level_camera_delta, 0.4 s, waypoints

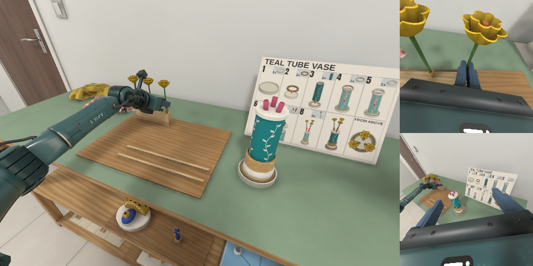R 378 -40 137, -26 29 92, 96 -5 29, 110. L -135 317 673, 48 47 74, 83 1 -55, 4. Base. Head 14 34. Camera 416, 0 56 83, 100 0 0

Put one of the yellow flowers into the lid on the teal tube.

R500500500 L505431497500502500496 B500500500
